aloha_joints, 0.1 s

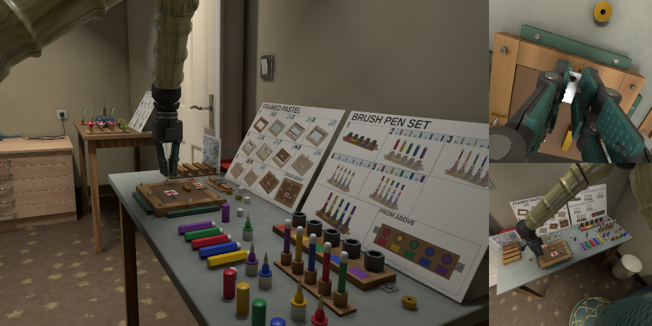R joints 128 5 48 101 -51 -53 -11, 667 125 872, 0 0 -100, 98 -18 0, 14. Torso joints 521. Camera 161 -872 1124, 61 76 -21, 78 -62 2
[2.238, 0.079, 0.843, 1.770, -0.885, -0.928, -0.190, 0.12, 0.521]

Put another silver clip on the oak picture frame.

[2.230, 0.073, 0.834, 1.773, -0.892, -0.913, -0.185, 0.08, 0.521]
